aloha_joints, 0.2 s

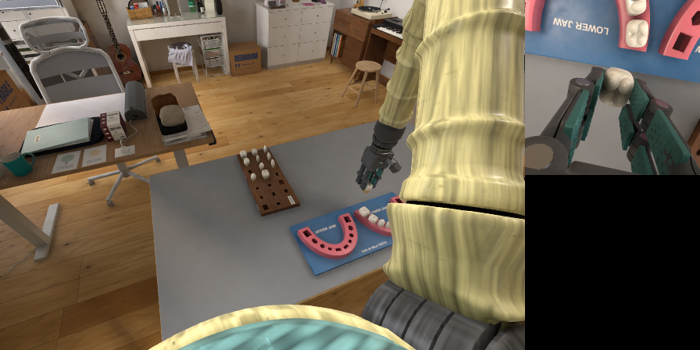R joints 138 31 -39 110 20 -22 -51, 475 -692 146, 0 1 -100, 27 96 1, 28. Torso joints 739. Base. Head -30 45. Camera 121 -42 810, 61 -35 -71, -50 -87 0
[2.416, 0.542, -0.681, 1.918, 0.341, -0.383, -0.883, 0.25, 0.739, 0.000, 0.000, 0.000, -0.523, 0.784]

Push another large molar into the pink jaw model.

[2.435, 0.601, -0.744, 1.865, 0.308, -0.411, -0.911, 0.00, 0.739, 0.000, 0.000, 0.000, -0.525, 0.784]
